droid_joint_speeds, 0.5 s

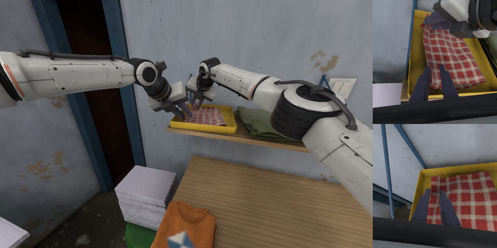R joints 112 10 -102 30 -89 62 -123, 801 -200 1243, 72 -1 -70, -40 -83 -40, 22. L joints 122 6 -109 64 117 -43 40, 646 -117 1243, 53 -55 -65, -41 -83 37, 22. Torso joints 406. Base. Head -11 23. Camera 161 -19 1411, 90 -18 -39, -20 -98 0

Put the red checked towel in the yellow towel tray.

[0.11, 0.08, -0.01, 0.22, -0.03, 0.06, 0.15, 0.83, 0.15, 0.09, -0.05, 0.20, 0.02, 0.06, 0.13, 0.82, 0.000, 0.000, 0.000, 0.000, 0.00, 0.00]
